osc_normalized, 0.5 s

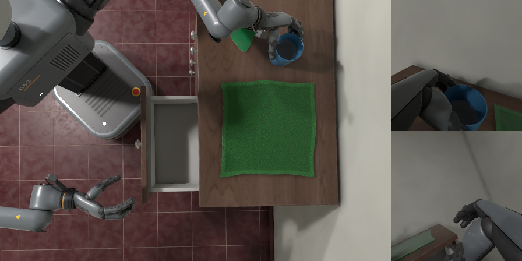R 491 -120 1035, 31 89 -34, 90 -16 40, 69, tips 17 3 124, 27 89 125, 6 89 125, -16 88 121. L 536 534 1030, 68 -10 -73, -15 -99 0, 79, tips 17 6 124, 28 -91 125, 6 -89 124, -16 -88 121. Camera 526 113 2027, -1 4 -100, 72 70 3

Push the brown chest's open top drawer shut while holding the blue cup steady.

[-0.261, 0.030, -0.662, -0.470, -0.239, 0.083, -0.16, -0.001, 0.021, 0.000, -0.004, -0.042, 0.000, 0.000, -0.048, 0.000, 0.004, -0.048, 0.000, 0.001, -0.001, 0.000, 0.000, 0.000, 0.000, -0.27, -0.001, -0.058, 0.011, -0.001, 0.038, 0.006, 0.000, 0.008, 0.001, 0.002, 0.019, 0.000]
